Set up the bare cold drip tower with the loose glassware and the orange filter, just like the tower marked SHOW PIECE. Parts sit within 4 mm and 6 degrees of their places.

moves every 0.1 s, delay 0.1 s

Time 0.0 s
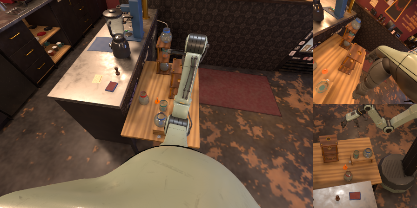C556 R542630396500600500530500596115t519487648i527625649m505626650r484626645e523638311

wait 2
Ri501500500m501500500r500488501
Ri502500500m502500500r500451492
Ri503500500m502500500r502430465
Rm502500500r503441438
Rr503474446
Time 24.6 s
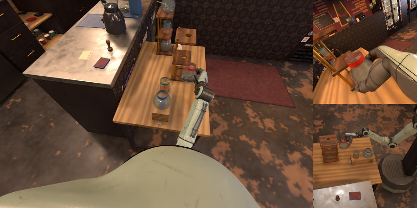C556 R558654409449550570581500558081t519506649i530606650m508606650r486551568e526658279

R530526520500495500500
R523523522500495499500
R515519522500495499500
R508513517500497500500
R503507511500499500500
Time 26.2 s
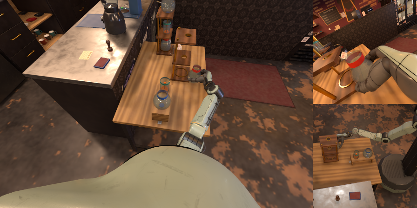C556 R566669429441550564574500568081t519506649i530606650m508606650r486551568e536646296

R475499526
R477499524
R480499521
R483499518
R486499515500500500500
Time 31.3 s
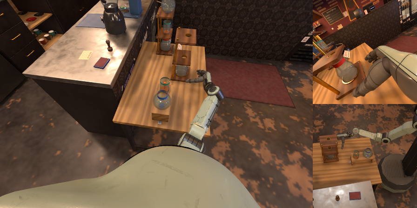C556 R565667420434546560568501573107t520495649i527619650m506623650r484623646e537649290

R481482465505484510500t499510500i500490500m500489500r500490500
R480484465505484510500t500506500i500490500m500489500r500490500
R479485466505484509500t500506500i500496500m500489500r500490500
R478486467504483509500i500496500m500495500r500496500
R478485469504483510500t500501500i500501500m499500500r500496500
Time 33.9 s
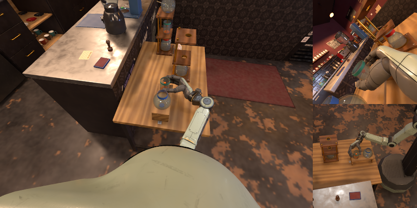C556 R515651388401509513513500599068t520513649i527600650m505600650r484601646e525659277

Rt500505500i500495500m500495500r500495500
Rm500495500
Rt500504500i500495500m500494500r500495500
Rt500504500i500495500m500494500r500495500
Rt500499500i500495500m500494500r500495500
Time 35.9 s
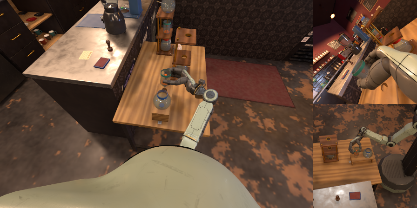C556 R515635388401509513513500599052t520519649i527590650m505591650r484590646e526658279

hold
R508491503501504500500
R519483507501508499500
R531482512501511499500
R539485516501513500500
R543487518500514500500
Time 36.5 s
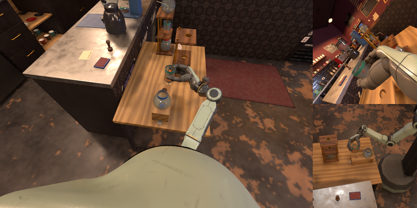C556 R526629393404509526526498597052t520519649i527590650m505591650r484590646e530656281

R545491519500514500500
R545493520500514500500
R544495520500514500500
R544495521500514500500
R544494523500514500500
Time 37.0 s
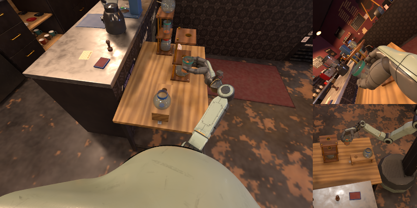C556 R551625404413509549549498587052t520519649i527590650m505591650r484590646e538651285

R541493526500515500500
R535492529500515500500
R520492535499515501500
R504493539499513501500
R486496537499508501500
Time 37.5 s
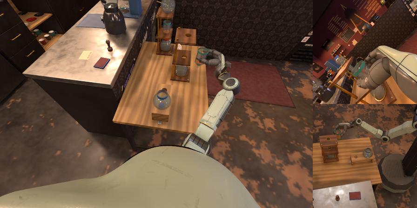C556 R569621424430509571571500570052t520519649i527590650m505591650r484590646e540645294

R474499534
R471500531
R472500528t499516498m501494499
R476500523
R481500519
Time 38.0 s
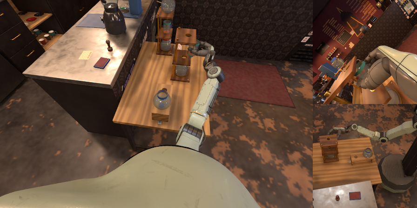C556 R555620441432508573573501568052t519519649i527590650m505591650r484591646e535641303

R486501515
R488504512
R492511507
R497514503
R500513500
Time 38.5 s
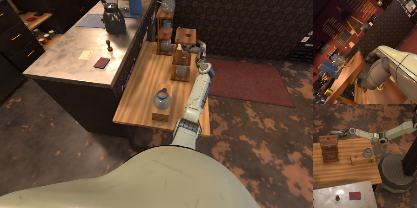C556 R550624446432509573573501568052t519519649i527590650m505591650r484591646e533639306

R501508499
hold
hold
hold
R500504500
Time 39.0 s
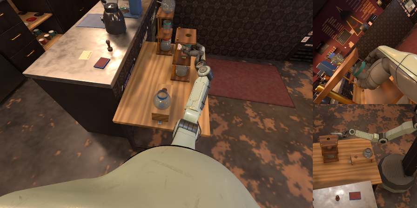C556 R550627446432509573573501568052t519519649i527590650m505591650r484591646e533640306

R500508500
R500509500
R500509500t501516497m500494498
R500507500
R500504500
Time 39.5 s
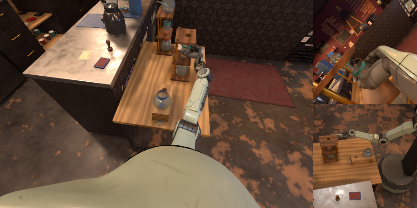C556 R550631446432509573573501568052t519519649i527590650m505591650r484591646e532640305

R500502499
hold
hold
hold
Rt500508499i500496499m500497499r500499500
Rt499500500i499500500m500499500r499500500
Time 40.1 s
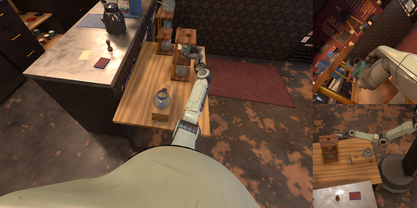C556 R550632446432508573573500568053t520519648i528590650m505591650r484591646e532640305

R501501500500500500500t500499500i500501500m500501500r500501500
Ri500501500
Rt501500500i500501500m500501500r500501500
R500500500t499500500i500502500m500502500r500502500
Rt499497500i500504500m500504500r500505500
Rt499496500m500504500
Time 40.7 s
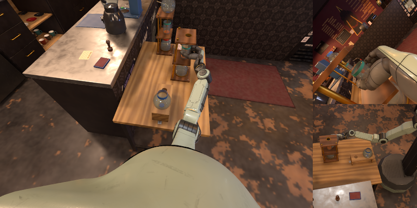C556 R551632446432509573573500568059t520516648i527593650m505594650r484594646e533640305

hold
Rt501500500i500502500m500502500r500502500
R504499495t500499500i500504500m500503500r500504500
R512499487t500498500i500505500m500504500r500505500
R521499478t500498500
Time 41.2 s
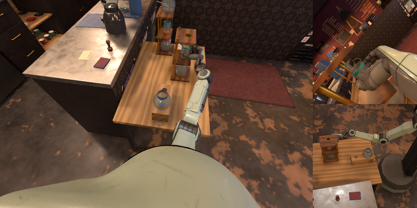C556 R553632443432509573573500568067t520512649i527599650m505599650r484600646e533641303

R527498471
R526499464500497499500t500498500i500502500m500502500r500502500
R518499459499493497500t500495500i500505500m500505500r500505500
R508500455498490495500t500492500i500508500m500509500r500508500
R499501453497489495500t500490500i500510500m500510500r500510500
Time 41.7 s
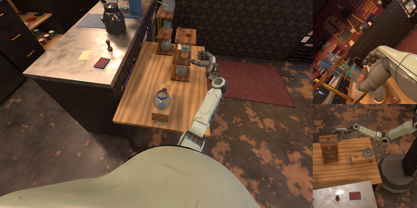C556 R563632420426514566566498575083t520505649i528607650m505607650r484608646e538648292

R493501453497488495500t500489500i500511500m500511500r500510500
R489502454498487495500t500489500i500511500m500511500r500511500
R486502455498487495500t500490500i500510500m500511500r500510500
R485502455498487495500t500491499m500510500r500509500
R484501455498487495500i500504500r500506499
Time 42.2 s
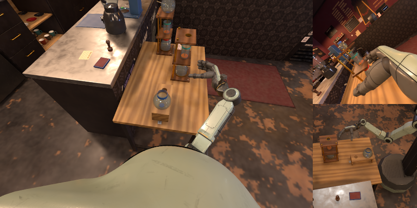C556 R557634396417524550551497586114t519490648i528623650m505623650r484623646e537654280

R483502455497487495500i500503499
R482503456497488495500
R481503456498487495500
R479503457497487495500
R477504459497487495500
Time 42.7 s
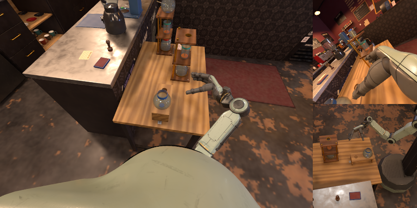C556 R545636368411536528529498596115t519487648i528622650m505626650r484626645e534659270

R473507464497486495500
R468510470497486495500
R468511480498490496500
R472511492499494498500
R479509500
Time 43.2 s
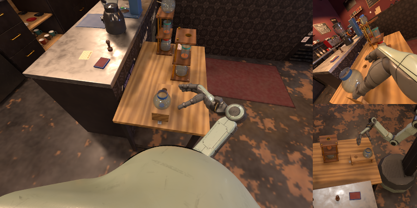C556 R530642356410543512513500599115t519487648i528622650m505626650r484626645e527662265

R488505502
R494503501
hold
hold
hold
R492504501
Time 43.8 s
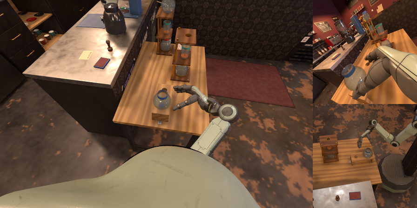C556 R527643356410542511512500599115t519487648i528622650m505626650r484626645e525663264

R483509502
R476512503
R474513503
R477511502
R481509502
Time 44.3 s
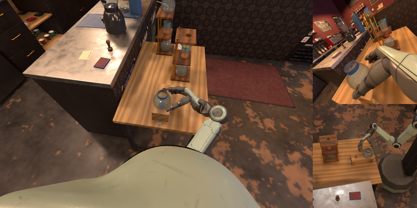C556 R516648358410542511512500599115t519487648i528622650m505626650r484626645e518665259

R485507502
R488506501
R493504500
hold
R500500500
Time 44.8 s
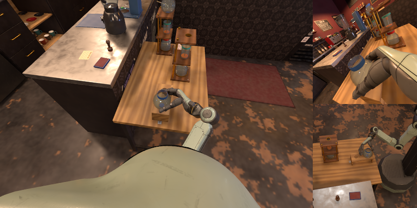C556 R510652358410542511512500599115t519487648i528622650m505626650r484626645e515666257

Rt500501501i500499500m500498500r500497500
Rt500504501i500496500m500495500r500494500
Ri500497500r500494500
Rt500505501i500505499m500496500r500494500
Rt500499500i500508498m500496500r500494500
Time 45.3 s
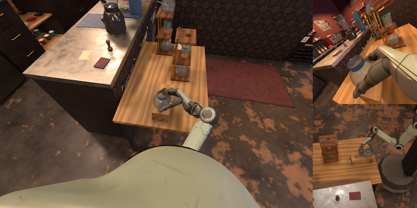C556 R510652358410542511512500599110t519490648i527616652m505621650r484619645e515666257

Rm500495500r500494500
Rm500495500r500494500
Rm500495500r500494501
Rm500495500r500494501
Rm500495500r500494500
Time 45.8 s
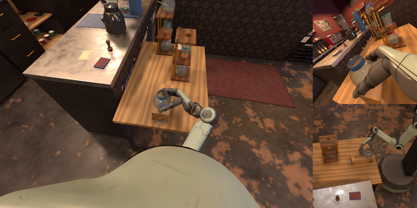C556 R510652358410542511512500599110t519489648i527623650m505613650r484609646e515666257

Rm500495500
Rt500509502i500496501m500499500r500506500
Rt500517504i500492502m500497500r500507500
Rt500522504i499489503m500496500
Rt500517503m500495500
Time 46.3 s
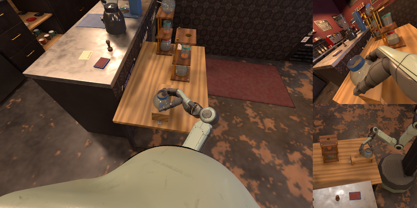C556 R510652358410542511512500599098t520498650i527616652m505614650r484613645e515666257

Rm501490499
R500498501i500494501
R500490501
R500479500i500495501
R500468500t501514502i500497501
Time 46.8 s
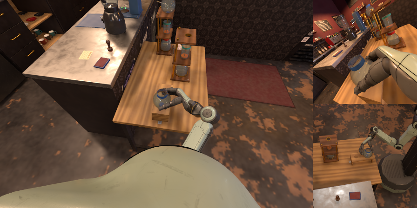C556 R510647358410542511512500599097t519498650i527614652m505614650r484613645e516665258

R500461500
R500463500
R500469500
R500480500
R500489499
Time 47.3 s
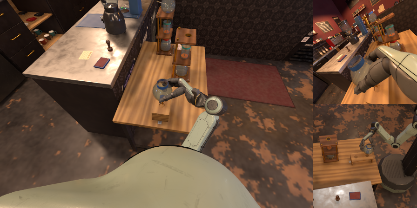C556 R510630358410543511513500599097t519498650i527616652m505613650r484613645e521663266

hold
R501498500
hold
hold
R502489505500504501500
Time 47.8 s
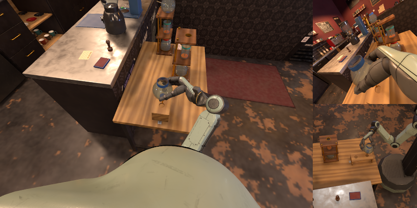C556 R510629358410542511512500599097t518498650i527616652m505613650r484613645e522663267

R505476511500508502500
R509467518500511502500t502513502i499495501m500491500
R512463524500513501500
R514463529501514501500
R515465531501514501500
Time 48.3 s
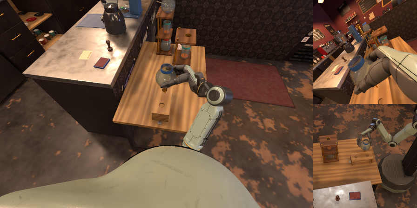C556 R515612370413540530533500594097t519498650i526615652m504613650r484613645e527658277

R515467533500515500500
R516468535500515500500
R516469535501514500500
R516470536501515500500
R516471536500515500500
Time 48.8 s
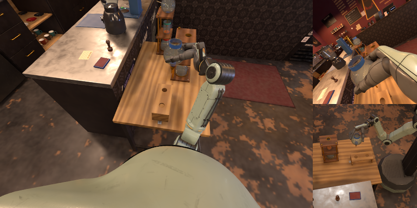C556 R525594391425539553557501582097t519498650i526615652m504613650r484613645e531648294

R516471537500515500500
R517472538500515500500
R517473538500515500500
R516475539501516499500
R516477540501516499500
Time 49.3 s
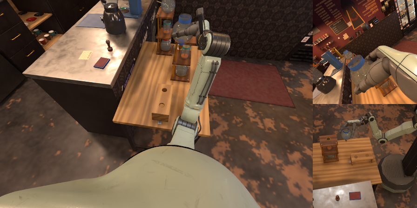C556 R535579413442539571578501563097t519498650i526615652m504613650r484613645e531635312

R516480542500516500500
R517484543500517500500
R517490544500518499500
R515495542499518499500
R511500535499516499500
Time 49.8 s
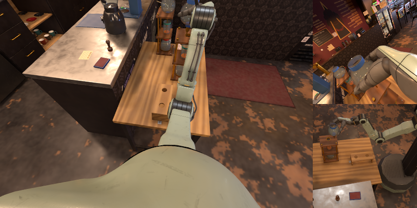C556 R546572438466540585593501537097t519498650i526615652m504613650r484613645e525620325

R508503525499514498500
R505503515499510499500
R502502507499505499500
R501501502500503499500
hold
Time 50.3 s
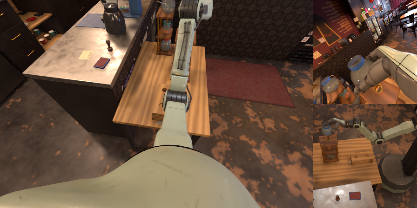C556 R549573446480542588598500522097t519498650i526615652m504613650r484613645e520616329

R500500499500500500500t500512502i500496501
hold
hold
R500511500
R501523500
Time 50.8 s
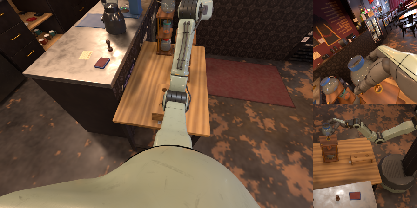C556 R549575446480542588598500522098t518497650i527615652m504613650r484613645e520617328

R501530500
R501531500
R500527499
R500519499
R500513499
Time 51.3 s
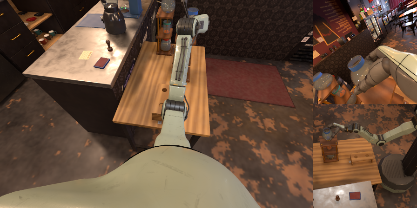C556 R549590446480542588598500522098t518497650i527615652m504613650r484613645e519626322

R500512499t503513502
R500509499
R500506500
hold
R500501499
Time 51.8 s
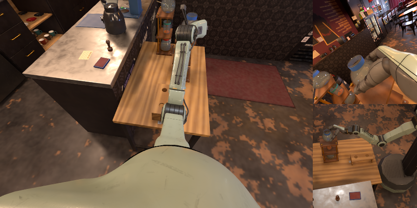C556 R549595446480542589598500522097t519497650i527615652m504613650r484613645e519628321

hold
Rt500512502
Rt500509501i500497500m501494500
Rt500503500i500499500m500498500
R500500499t501500500i500501500m500501500
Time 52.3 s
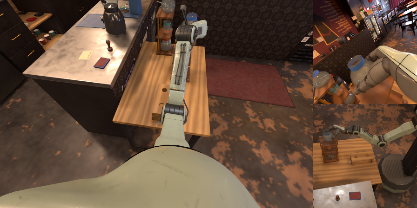C556 R550595446480542589598500522099t519496650i527615652m504612650r484613645e519628321

R501495490t501501501r500501500
R504490479t500501501m500502500r500502500
R507484469t500499500i500502500m500502500
R509481464t500495499i500505499m500506500r500506500
R510481462t500493498i500507498m501511500r500510500
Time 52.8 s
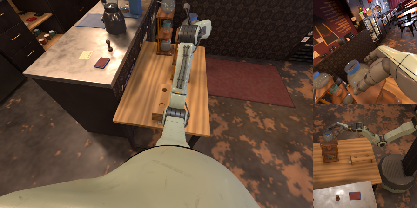C556 R552589433480542589598500522103t520494650i527617652m504616650r484616645e521632317

R509482463t500494498i500507498m501510500r500510500
R507485469t500496499
R505489477t500497499i500504499
R504493486
R502496493
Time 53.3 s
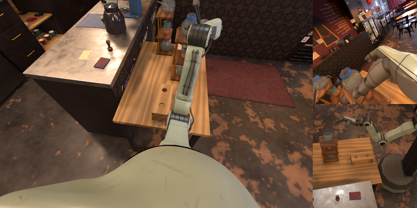C556 R556581418480542589598500522115t520488648i527624650m505626650r484626645e525634315

R501498497
hold
hold
hold
hold
